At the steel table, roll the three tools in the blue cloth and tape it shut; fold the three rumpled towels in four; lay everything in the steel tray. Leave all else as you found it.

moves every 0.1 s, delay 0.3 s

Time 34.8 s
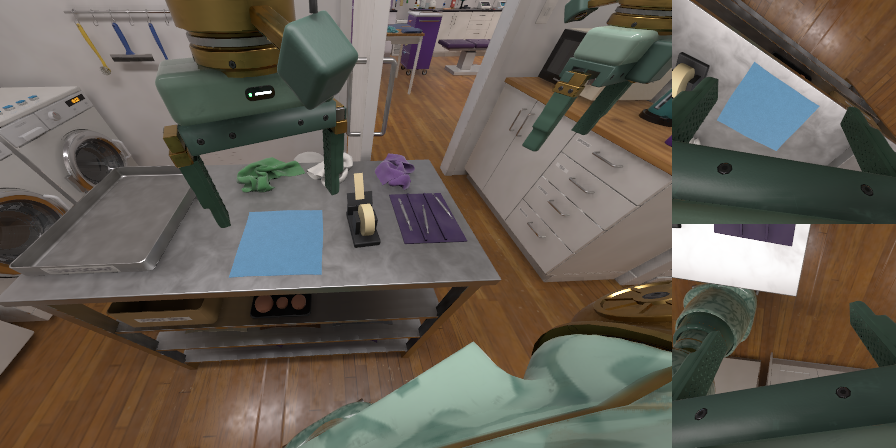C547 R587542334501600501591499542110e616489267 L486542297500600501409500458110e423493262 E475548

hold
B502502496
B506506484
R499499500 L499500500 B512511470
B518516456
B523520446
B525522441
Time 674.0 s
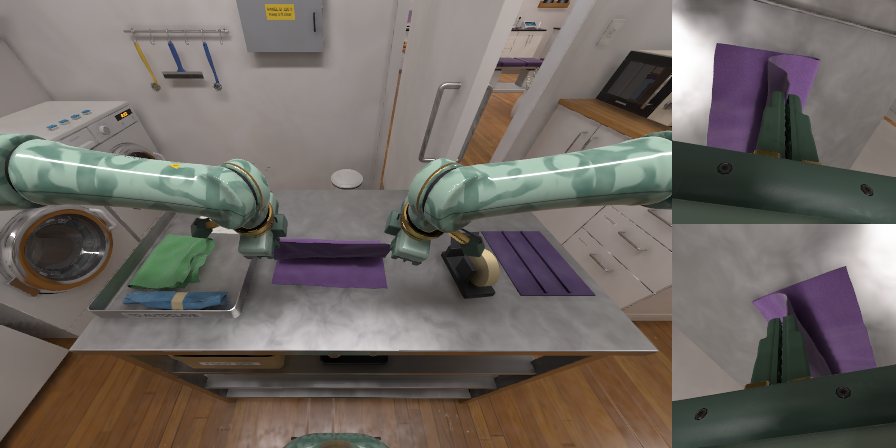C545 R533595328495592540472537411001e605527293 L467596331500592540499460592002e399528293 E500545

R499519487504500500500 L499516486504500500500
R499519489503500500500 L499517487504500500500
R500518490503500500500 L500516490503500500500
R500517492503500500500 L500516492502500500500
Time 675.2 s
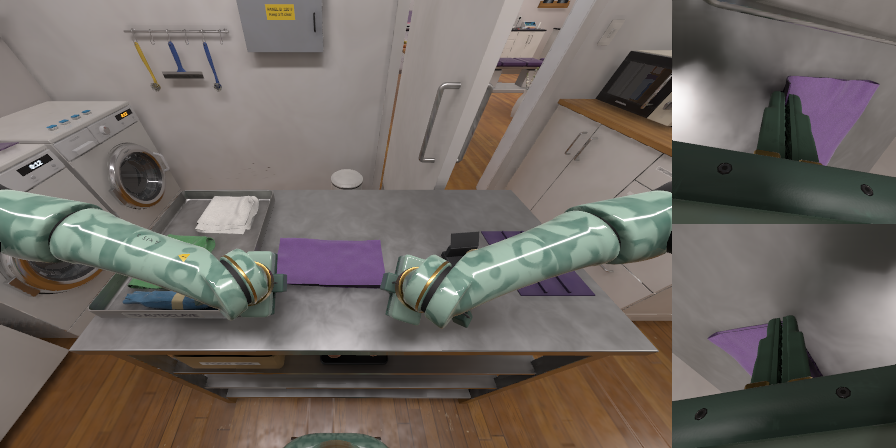C545 R532616316495586552471548417001e602543296 L466615318500586551499449586002e399542294 E500545

hold
hold
hold
L499500499
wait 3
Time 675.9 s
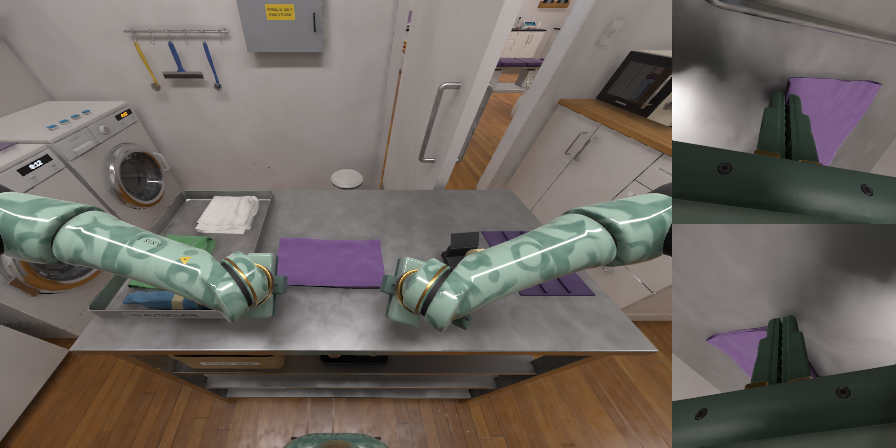C545 R532616316495585552471548417001e602543296 L466615318500586551499449586002e400543294 E500545

R501500499499500500500 L500499500499500500497
R501500499497500500510 L500499500497500500507
R500500499495500500507 L500500499495500500500
R500499499493500500510 L500500499492500500509
R500499498491500500500 L500500499490500500500e501490501
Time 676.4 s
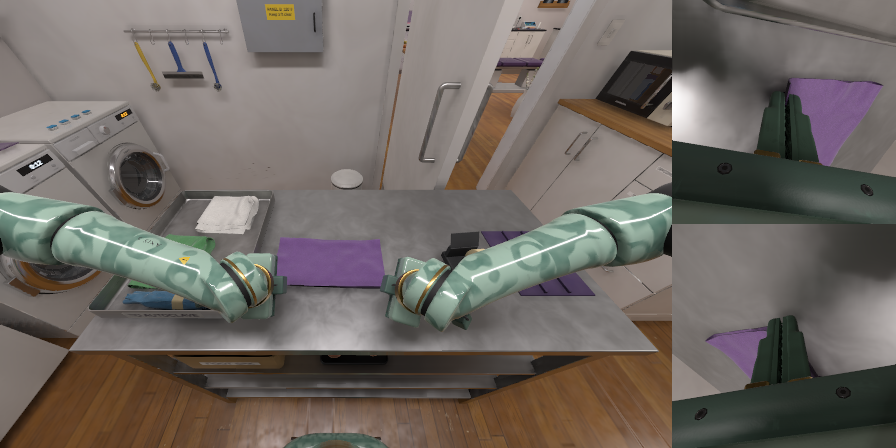C545 R532617316495586551471548417001e603543296 L466616318500586551499449586002e399543294 E500545

R500499498490500500507 L500500499489500500508
R500499498490499500500 L500500498488500500500
R500499498490499500504 L500499498488500500504
R500498497490500499500 L500500496488500500500
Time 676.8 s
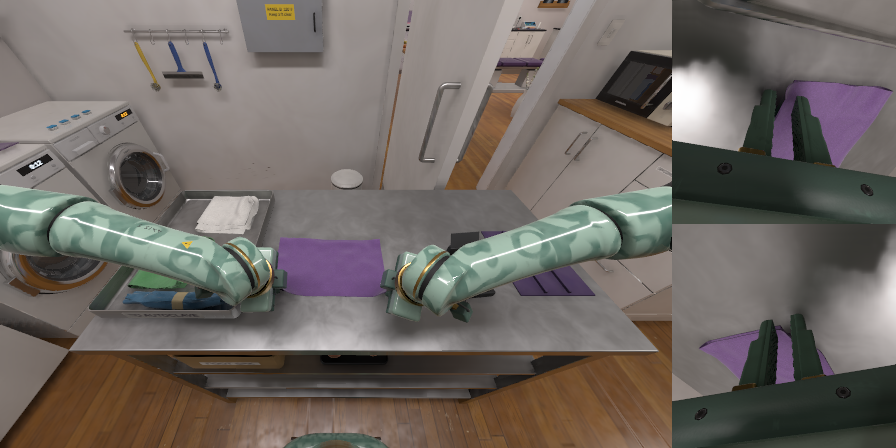C545 R533616316495591542471539413014e603541296 L466616318500591541499459591016e399540294 E500545

R501498496491500499500 L500500493489500500500
R501498494492500499500 L500500491490500500500
R502498492492500498504 L500500489491500500500
R502497493492501497500 L500500488491500500500
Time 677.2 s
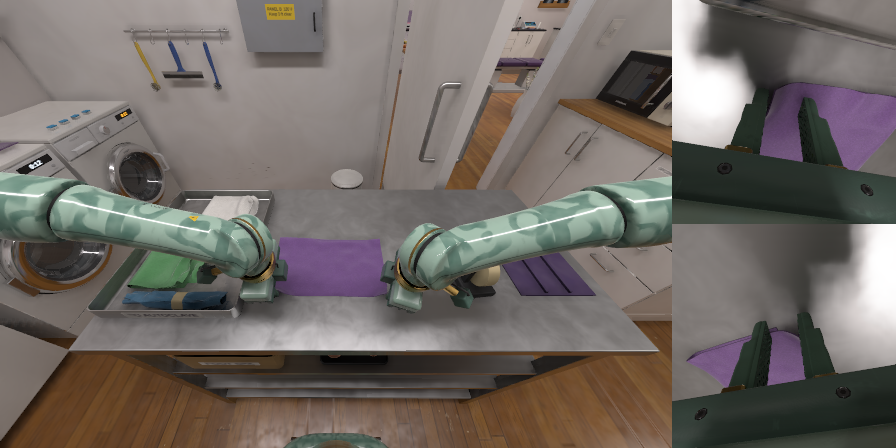C545 R533616315496596527472525407025e603538296 L466616317500597523499477597028e399537294 E500545

R501496493493504498503 L500499488491501500503
R499493494495511500500 L500495491493503501500
R497489496496519501504 L500491493495505501500
R495485498497530502500 L500486496497507500500
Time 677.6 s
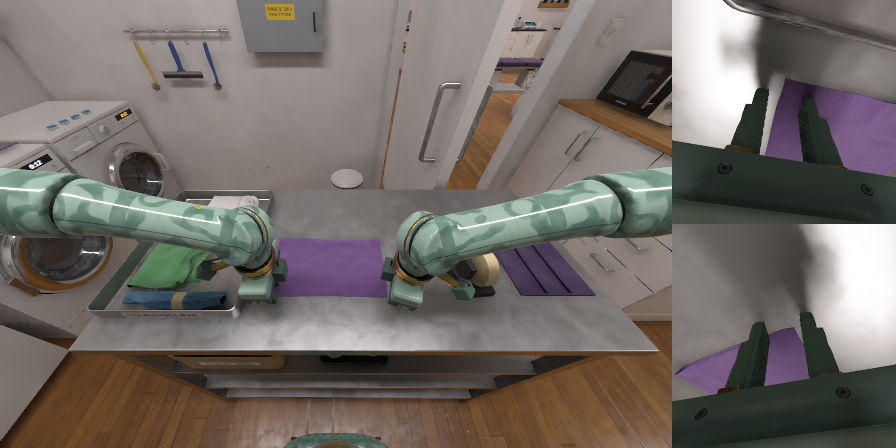C545 R533615312498599515471514405029e602536296 L466616312500600509499491600028e400537295 E500545

R493482499499537502504 L500482499499509500505
R493482500500537502500 L500481501500509500500
R495484500500532502500 L500484501500508500500
R496489500500524502500 L500489500500506500500
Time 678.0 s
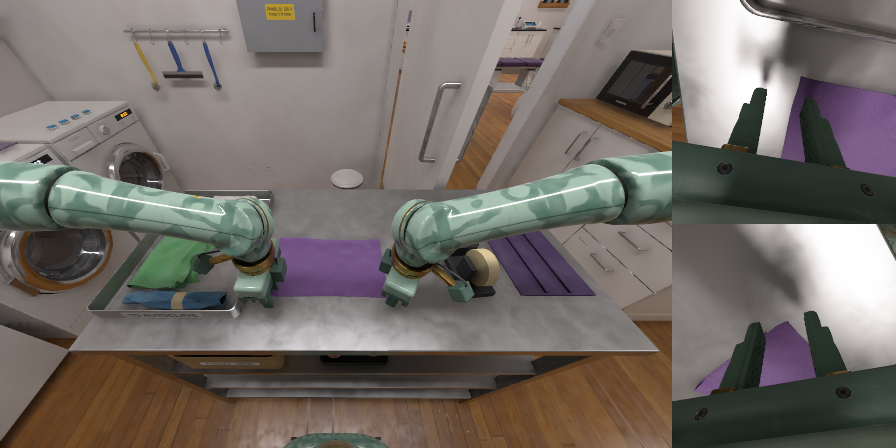C545 R532611310500600509445507417036e600531297 L466612309500600501507499600031e400534294 E500545

R497493500500515502500 L500493500500503500500
R499496500500507501500
hold
hold
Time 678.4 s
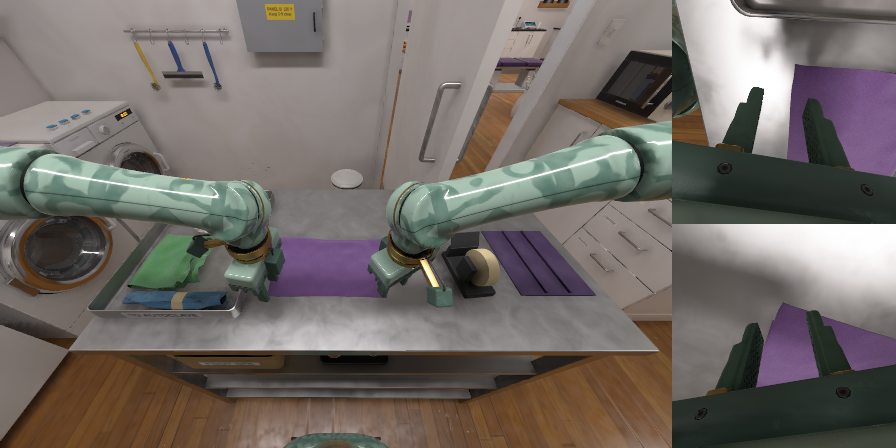C545 R529604310500600509412505452040e597524297 L466605309500600501519499598036e399531294 E500545

hold
R498500500500505500500 L500499501500503500500
R496499500500511501503e494493501 L500499504499505500503
R492499501500521502500 L500498509499509500500
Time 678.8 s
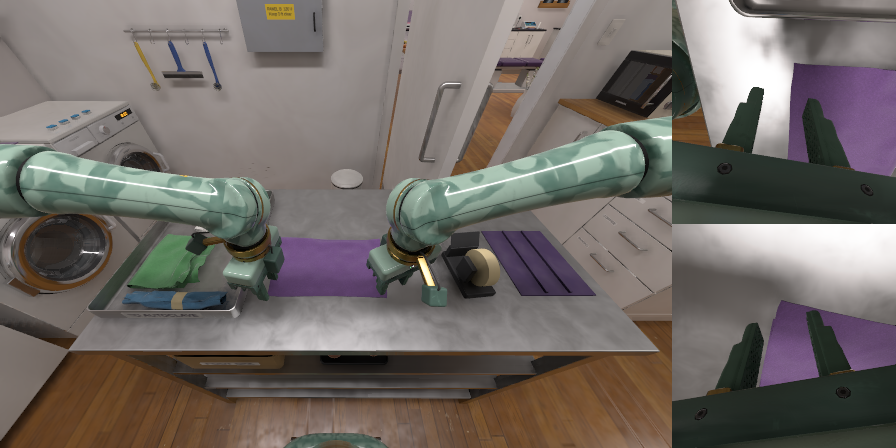C545 R529603310500600509409504458040e597523297 L466605310500600501519499598036e399530293 E500545

R489498502501531503500 L500497513500513500500
R487498502501539504500 L500498516499516500500
R485497503501543504503 L500497519499519499503
R485498503501545504500 L500496519499519499500
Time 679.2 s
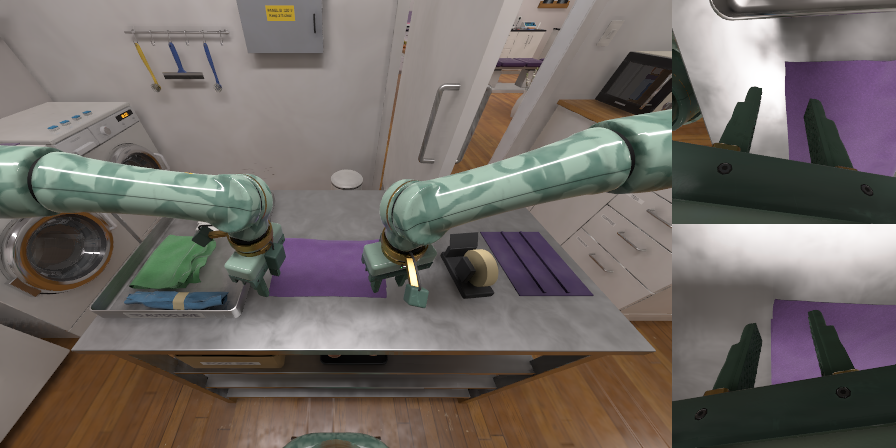C545 R526604311500600509402502481043e594522298 L466605313500600500530500595039e400531294 E500545

R484497503501546505500 L500496518499519500500
R484497502501547505500 L500496519500520500500
R485498503502546505504e475483500 L500496519500519499504
R484498503502546505500 L500498519499519499500
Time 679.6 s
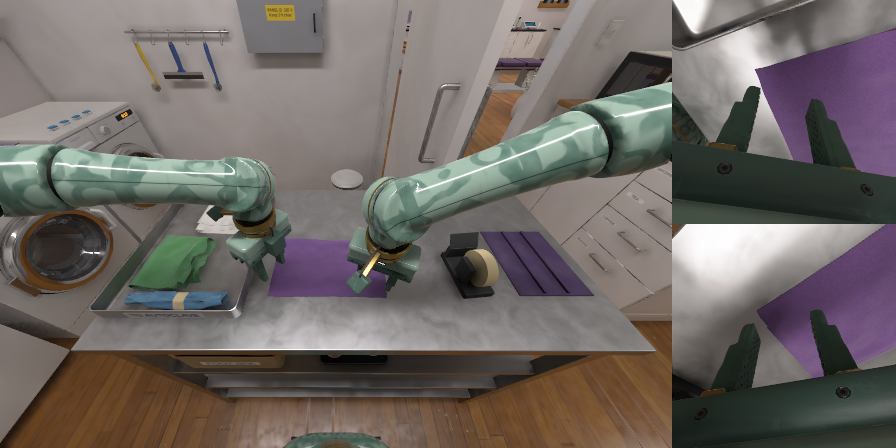C545 R520603313499599511411494546046e586517300 L466604321500600498556502583042e401533295 E500545

R484498503501547505500 L500498518499519499500
R483499503501546505500 L501499518500517499500
R482500504502545506500 L501501517500516498500
R481501504503545506500 L500502517501516498500
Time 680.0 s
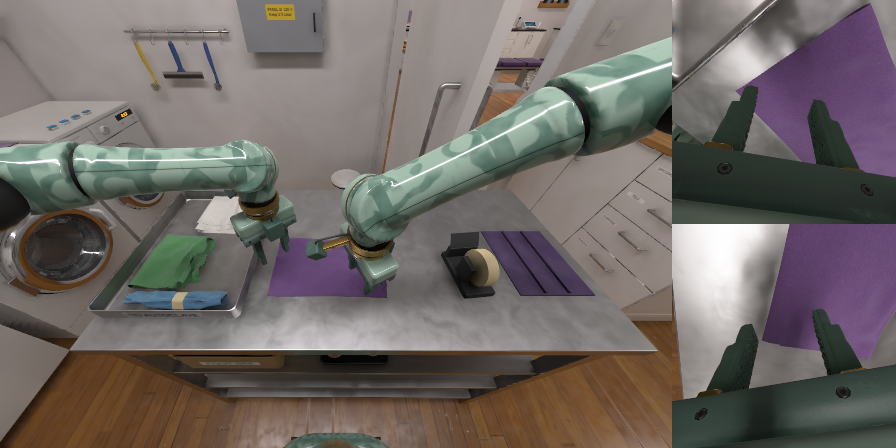C545 R513602314500599514463487592050e576509300 L466602330500600496578503563046e404536297 E500545

R480502504503545506500 L499503517501516498503
R480502504503546507500e465489492 L500503517500516498500
R480501503503546507500 L501503517500516498500
R481501504503546507500e470496493 L501503517501515498500
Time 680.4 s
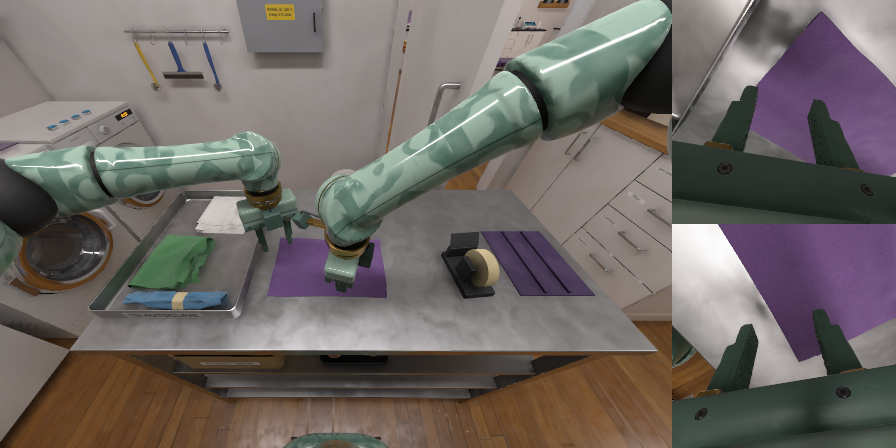C545 R504602316501599517533484593050e563504299 L466603337501600496591501541047e407539298 E500545

R481501504503545507500e483509502 L500503517501515498500
R482502502503540506500e491516507 L500503515501514498500
R485502502502534505500e494516507 L501503513500512499503
R489501501502525504500e493511504 L500501509500508499500
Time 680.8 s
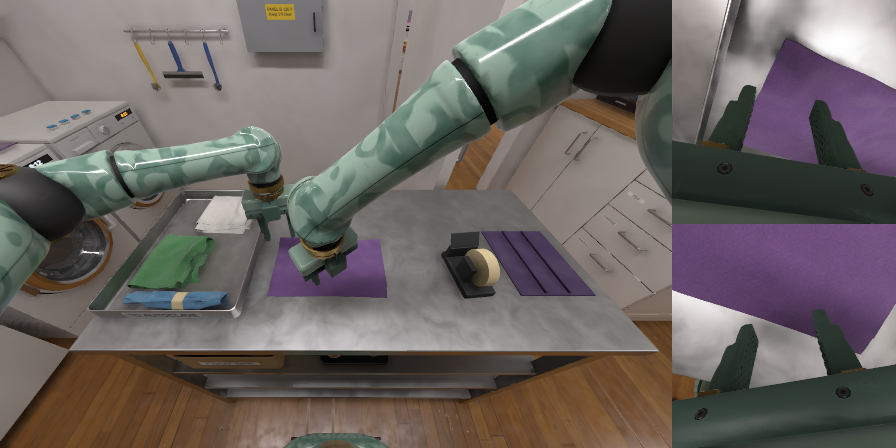C545 R495603317503598520587488548050e549500295 L466604345503600495598498518049e411543300 E500545

R494500501501515502500e496506502 L500500505501505499500
R497500500501506501500e498505502
hold
hold
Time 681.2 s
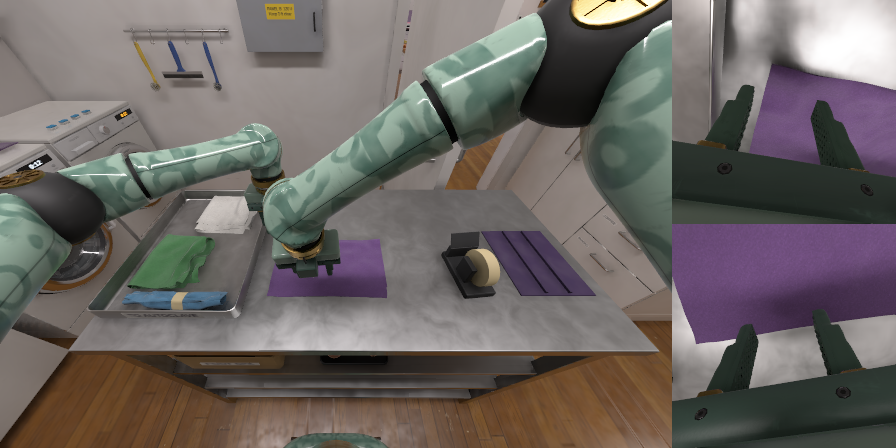C545 R489603318505598520600494504050e545506297 L466605350504600494600496502052e414546301 E500545

R500499499500500500500
hold
hold
hold
R498501500 L500500500
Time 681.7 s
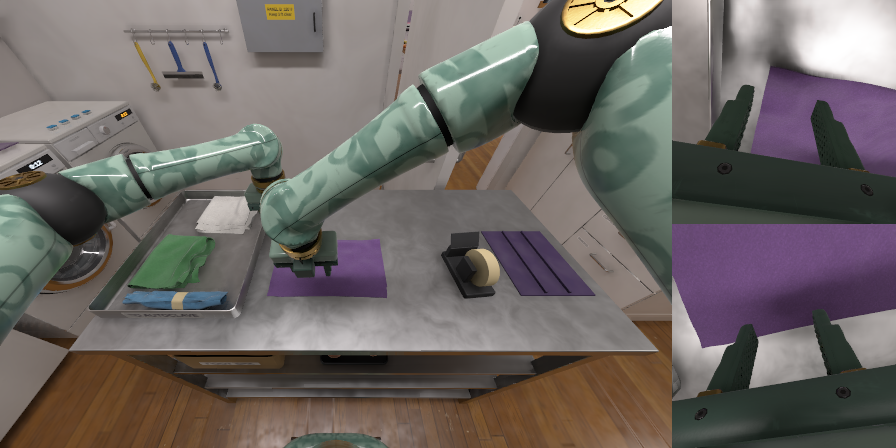C545 R489604318506598521600494501050e544508298 L466605351504600495600496500052e414546301 E500545

R494502501 L500501500
R489504503e496512504 L500504500
R484506503500500501503e495520507 L500505499
R481508505e491522506 L500506499
R478509505e488525505 L500507499e499503499
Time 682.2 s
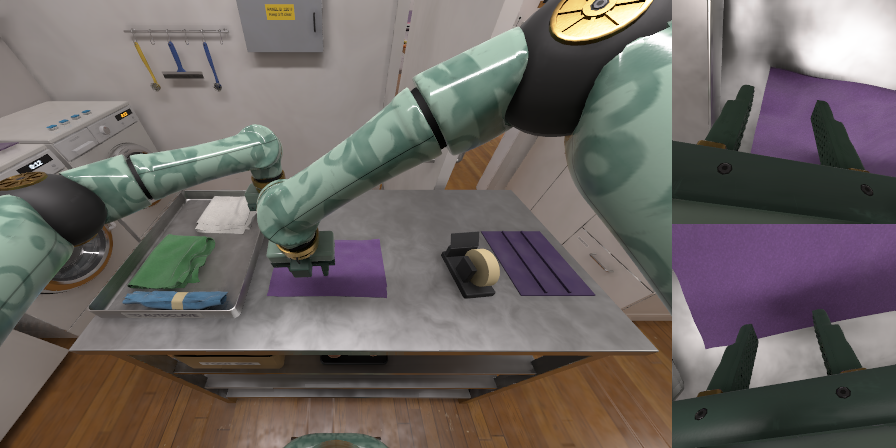C545 R487604319506598521600494501050e543508298 L466605351504600495600496501052e414546302 E500545

R476510505e486528504 L500508499
R476510506e487527502 L501507500
R477510505e486526500 L501508500
R479510504e488528500 L500509499
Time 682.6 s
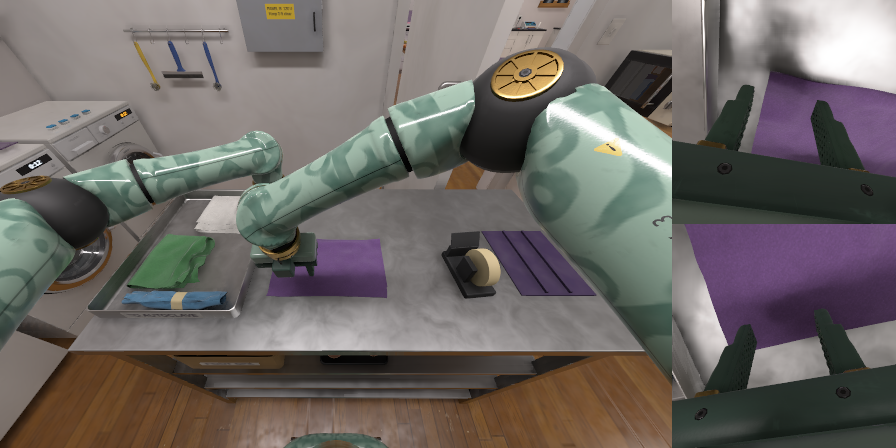C545 R478608321505598520600495501053e539518300 L466609350504600495600496501052e414548301 E500545

R484510504e492527500 L500509499
R489511502501500501500e494522500 L500509499
R494510501e497513499 L501509499
R498508500e498507499 L501508499
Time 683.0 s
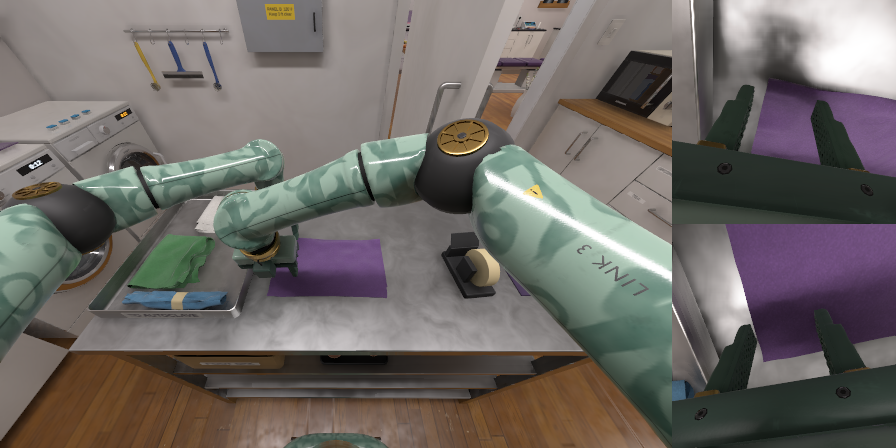C545 R469613323505598520600494501053e533530301 L466613350504600495600496501052e415550301 E500545

R499505500e499505500 L500505500
R500504499 L499503500
L500502500
hold
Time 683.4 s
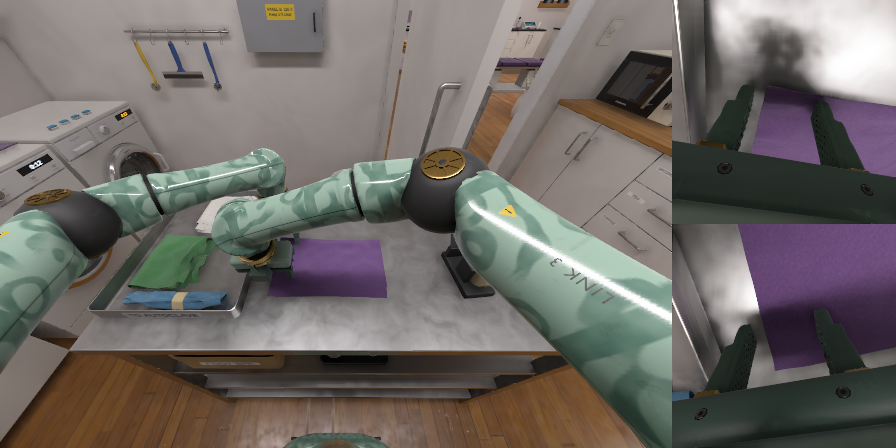C545 R466617324505598521600495500053e531538301 L466617351504600495600496501052e416552301 E500545

L500499499
hold
R500500500
R500500501498500500500
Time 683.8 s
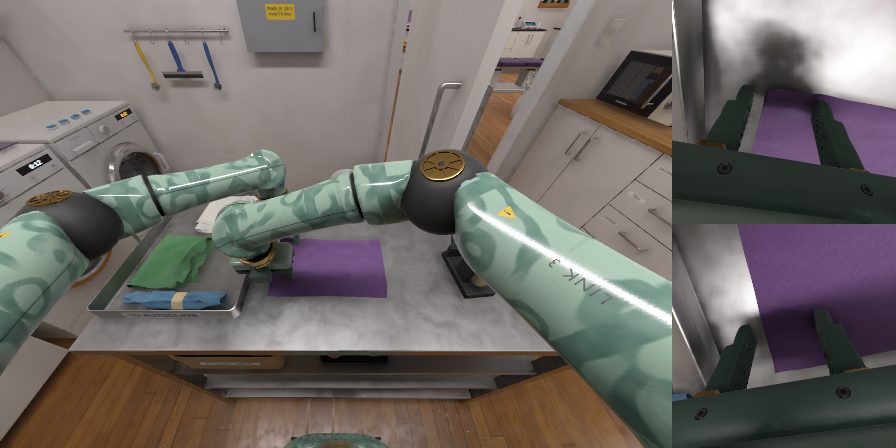C545 R466618323505598521600495501053e531538301 L466617351504600495600496501052e416553301 E500545

R500501502495500500500 L500500499
R501501503494500500500
R501501502495500500500 L501500499
R500500501497500500500 L501500499
hold
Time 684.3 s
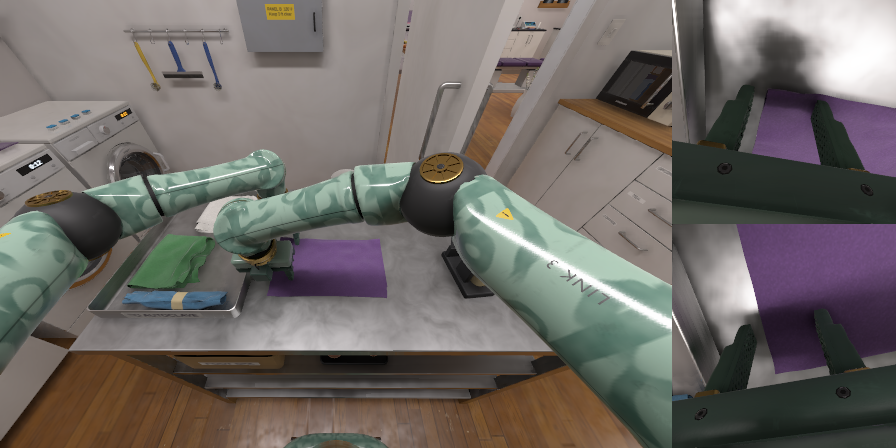C545 R466618324505598517600495501053e531539301 L466617351504600495600496501052e415553301 E500545

hold
hold
hold
R500501500 L500501499
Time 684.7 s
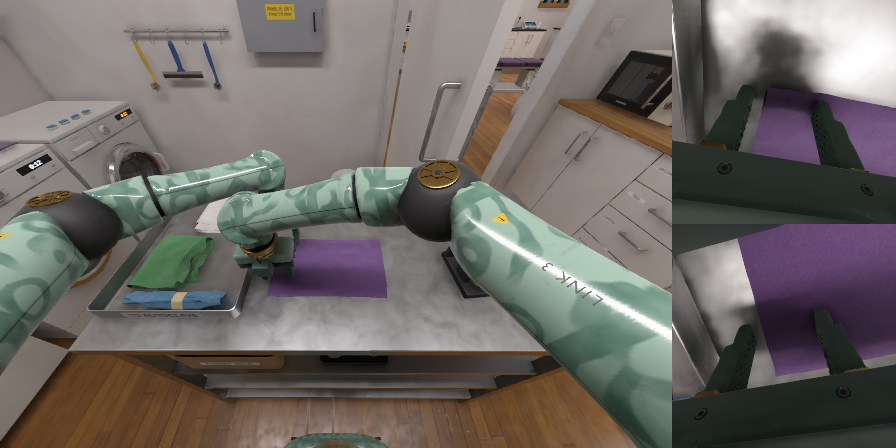C545 R467618325505599512600495501053e531541301 L466618350504600495600496501052e415553301 E500545

R500502500 L500502499
R501503500 L500503499
L500504499
R501503500500500499500
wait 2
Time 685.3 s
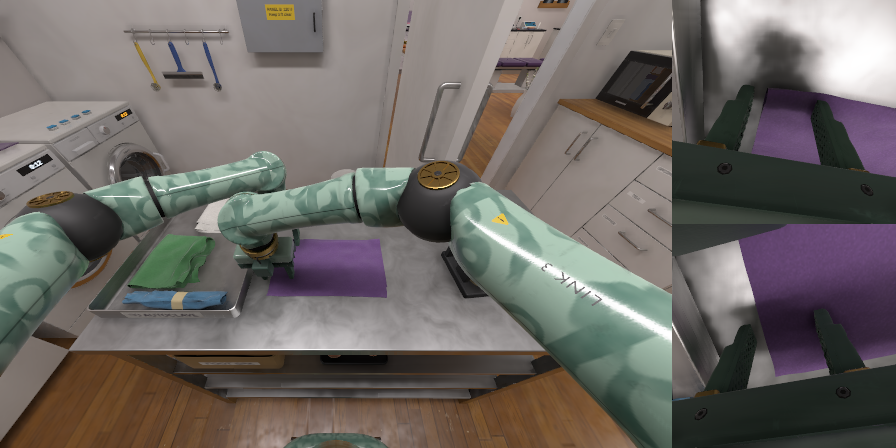C545 R467619325504599512600496501053e531541301 L466618351504600495600496500052e415553301 E500545

R501503500500500499497 L501504499499500499496
R502503500
R503503500500500499496 L504503499500500498496
R504503500 L505503499
R504502500500500499495 L506503499499500499495
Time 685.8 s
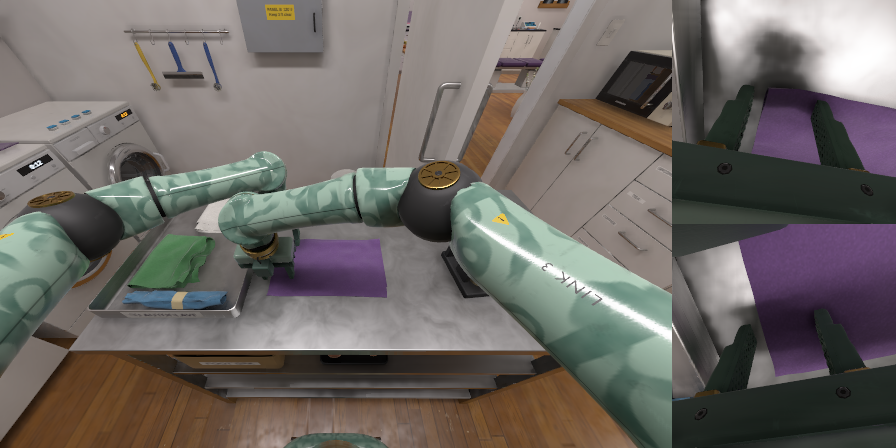C545 R467618325504599512600496501051e531541301 L466618351503600495600497501049e416553301 E500545

R505502500 L507503499
R505503500500500499496 L506502499499500499495
R505503501 L505502499
R505503501500500499496 L503503500500501499497
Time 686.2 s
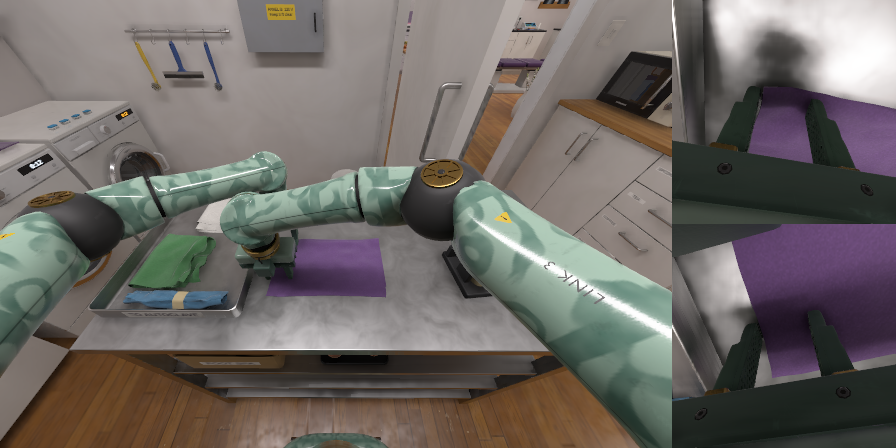C545 R467618325504599512600496501042e532541301 L467618351503600495600497501042e416553302 E500545

R505502501 L504503500
R504503501500500499496 L504503500500500499496
R504503501 L504503500
R504503500500500500496 L504503499500500499495
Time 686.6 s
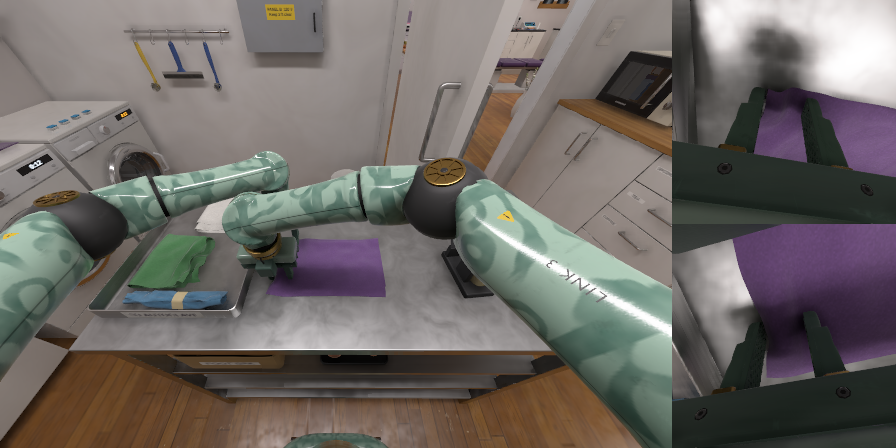C545 R468619325505599512600495501035e533541302 L468618351504600495600496501034e417553302 E500545

R504503501
R504503501500500500496 L504503500499500500496
L504503500
R503503500500500500496 L503503499500500500497
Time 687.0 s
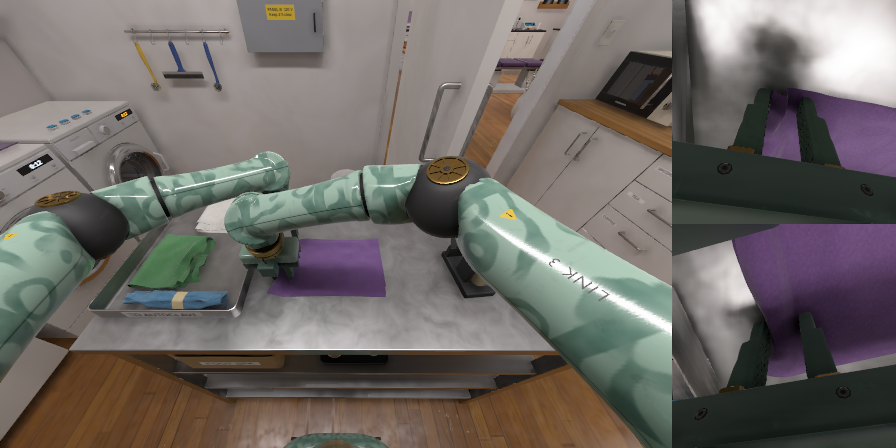C545 R470619325505599512600495501027e534541302 L469618351504600495600496501026e417553302 E500545

R503503500 L503503499
R503503500500500500496 L502504499500500500496
R504503500 L503504499
R504503501500500500493 L503503499499501500492
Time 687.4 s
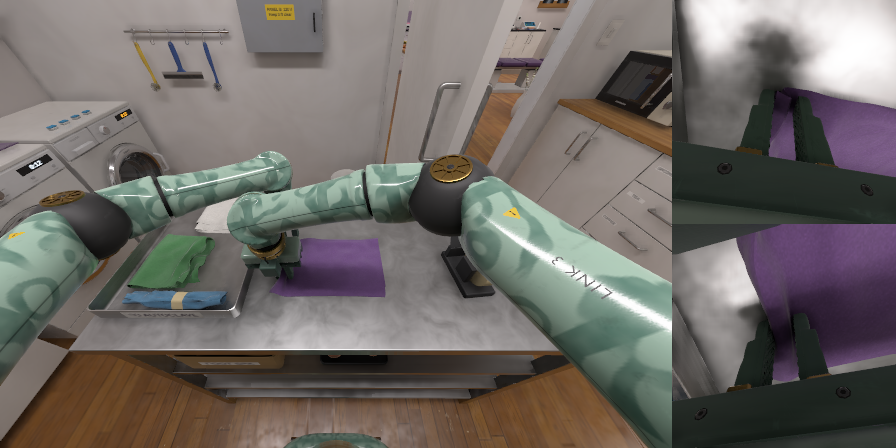C545 R470618325505599512600495501019e534540302 L470618351504600495600496501019e418554302 E500545

R504503501500500500493 L504503499499501500492
R504503500500500500495 L504504500499500500495
R503503500500500500495 L503504500500500500495
R502503500 L502503499500500500495
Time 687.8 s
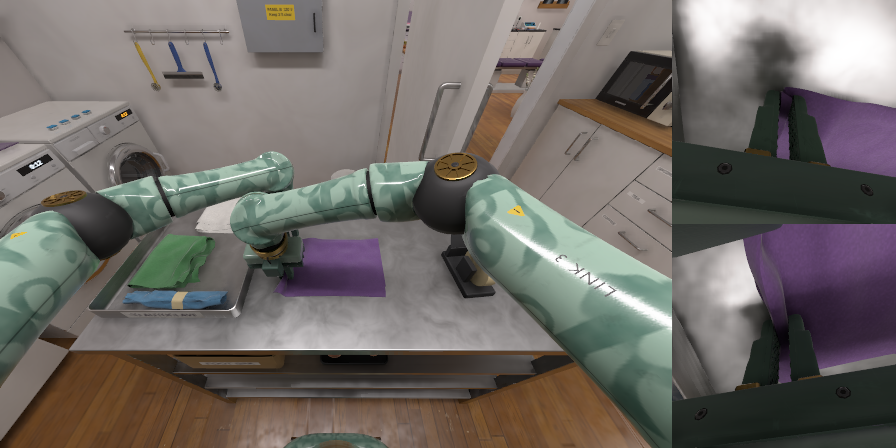C545 R472618325505599512600495501010e536540303 L471618351505600495600495501011e419554302 E500545

hold
hold
hold
R502502500 L501502499
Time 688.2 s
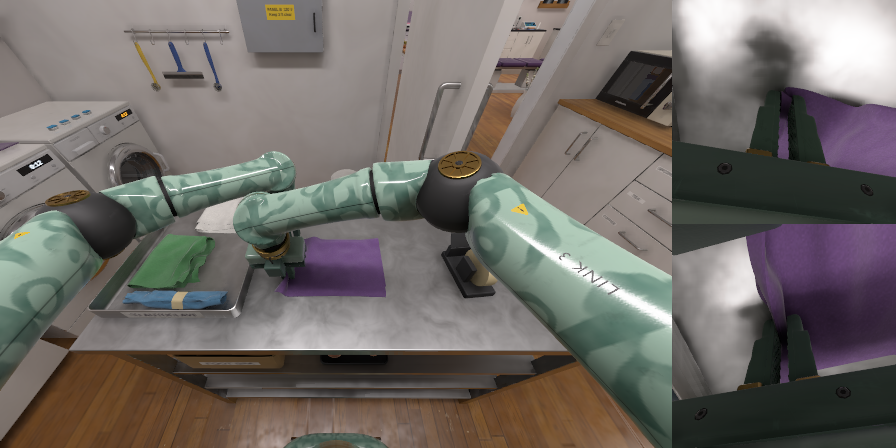C545 R472618325505599512600495501008e537540303 L472618351505600495600495501010e419554302 E500545

R502500500 L501500499
R501496500 L501496500499500501500
R500492500 L501491500
R500486500500501501500 L500486500500500501500
R501483500 L500482500
R500480500 L500479500
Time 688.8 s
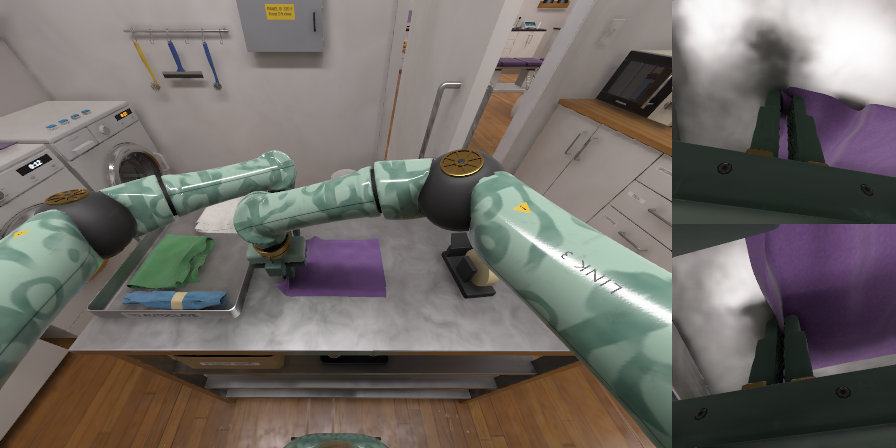C545 R473618325505599512600495501004e537539303 L472617350504600495600496501009e420553302 E500545

R499477500 L500478501
R499475501 L499475501
R499474501 L499474501
R499474501 L499474501
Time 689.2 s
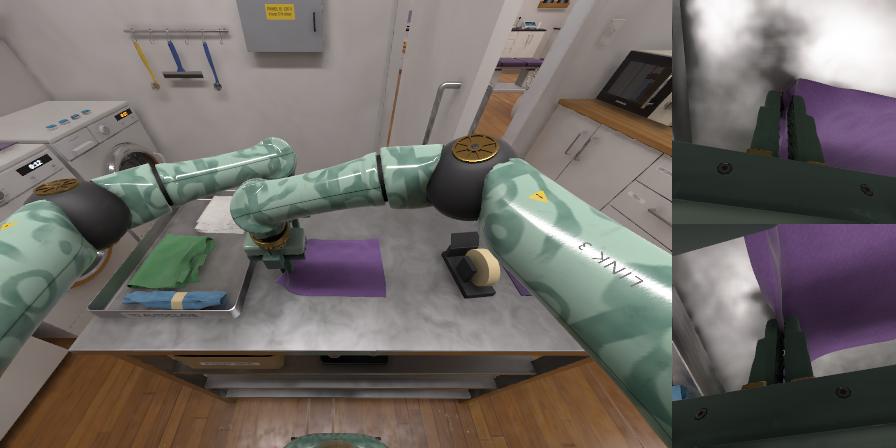C545 R473611325504599512600496500004e538535303 L472610351503600495600497501009e419549303 E500545

R498474500 L498474501
R497474501500500499500 L497474501
R496474501 L496474501500500499500
R495474500500500499500 L495474501
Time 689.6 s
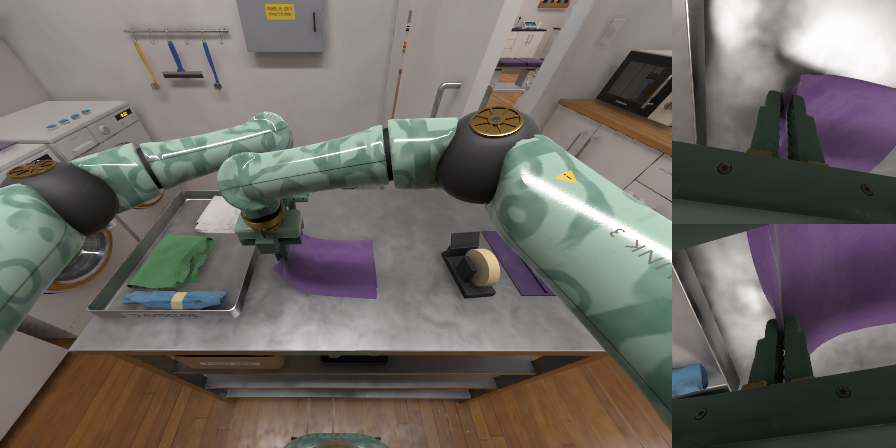C545 R472599326504599512600496500004e539528303 L472599351504600495600496501009e419543303 E500545

R495474500500500498500 L496474501500500499500
R495477501 L496477501500500499500
R496480501501500499500 L496480501500500499500
R498486500 L498486500500500499500
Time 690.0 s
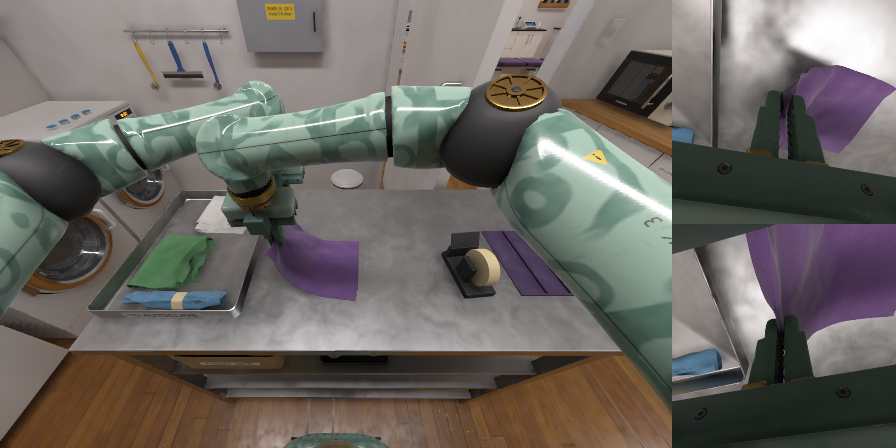C545 R471588326505599512600495500004e537522301 L470587352505600495600495501009e418536303 E500545

R499492500500500499500 L499491499
R499496500 L499496499
hold
hold
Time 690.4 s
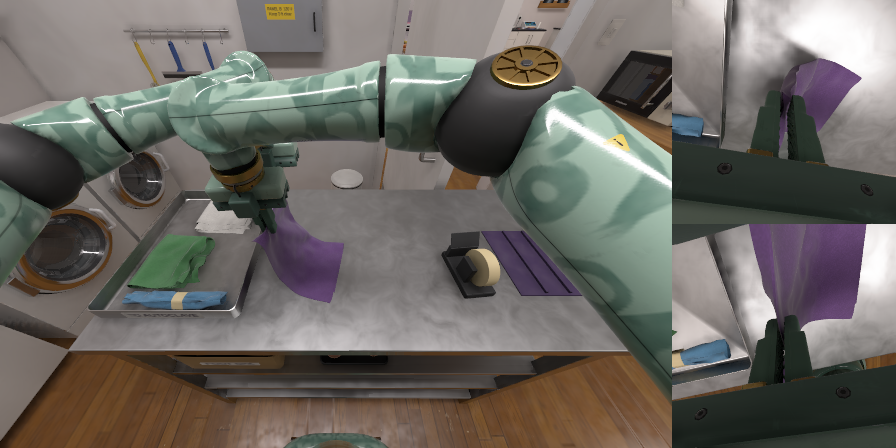C545 R469579326507599513600493500004e535517299 L469578352506600495600494501009e417532302 E500545

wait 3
B500501500
B500506500
B500516500
B500528500
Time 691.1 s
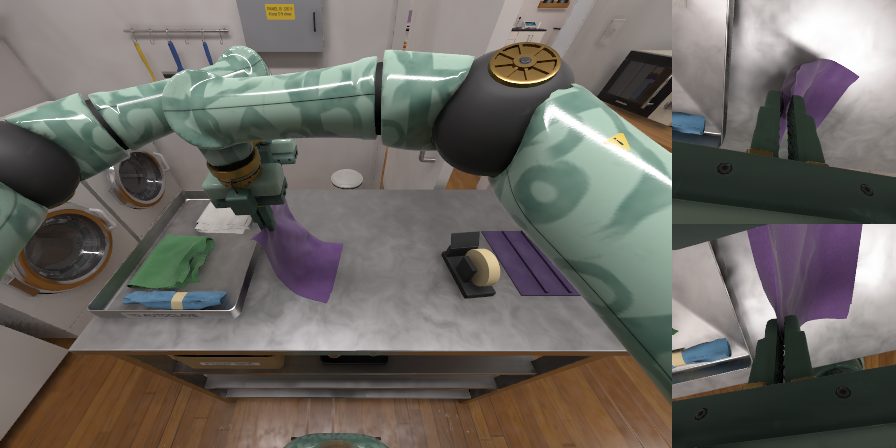C545 R469578327507599512600492500004e534517298 L468577352506600495600494501009e417531302 E500545

R497500499 L497500500 B500537500
B500544500
B500548501
B500548501
